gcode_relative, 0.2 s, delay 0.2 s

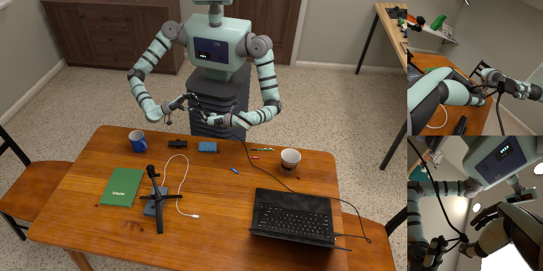R 413 39 290, 6 99 9, -89 2 46, 37, tips 13 15 105, 18 64 105, 3 64 105. L 431 88 260, -49 -86 -17, -87 49 0, 0, tips 14 -35 106, 21 -39 105, 4 -36 104. Base. Camera 1402 538 1151, -65 -30 -69, -39 92 -4

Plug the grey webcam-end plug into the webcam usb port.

T1 G91 G1 X0.2 Y9.9 Z0.4 A-0.2 B0.1 C-0.1 S22.6
T1 M100 (thumb) 0.1 5.8 -1.0
T1 M100 (index) 0.0 -4.5 -1.0
T1 M100 (middle) 0.0 -1.5 -1.0
